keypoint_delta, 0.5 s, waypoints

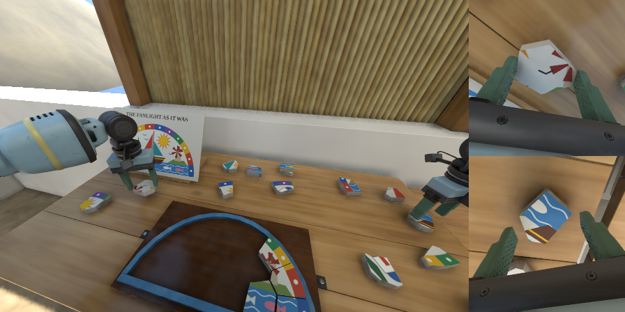R 554 378 282, 0 100 -1, 99 0 14, 75. L -307 368 387, 0 100 0, -97 0 -25, 67. Base. Camera 426, 0 55 84, 100 0 0

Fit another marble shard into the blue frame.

R501500499499499501499500504 L600480440545500474455500526 B500500500
